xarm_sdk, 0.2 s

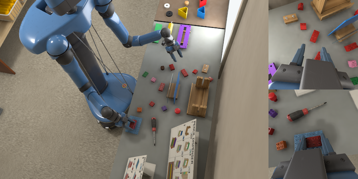R 559 -264 68, 63 22 -74, 33 -95 0, 46. L 562 355 116, 60 -19 -78, -30 -95 0, 50. Base. Camera 1080 -596 1779, -35 30 -89, 81 57 -13
right.set_servo_cartesian([559.1, -264.0, 67.5, -179.7, -42.2, 18.8])
right.set_gripper_position(419)
left.set_servo_cartesian([562.1, 354.9, 116.1, 180.0, -39.1, -17.4])
left.set_gripper_position(454)
base.move(0.0, 0.0, 0.0)

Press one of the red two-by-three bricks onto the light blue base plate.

right.set_servo_cartesian([558.9, -263.4, 67.6, -179.8, -42.1, 18.9])
right.set_gripper_position(331)
left.set_servo_cartesian([562.0, 354.9, 116.1, 180.0, -39.1, -17.4])
base.move(0.2, 0.1, 0.0)
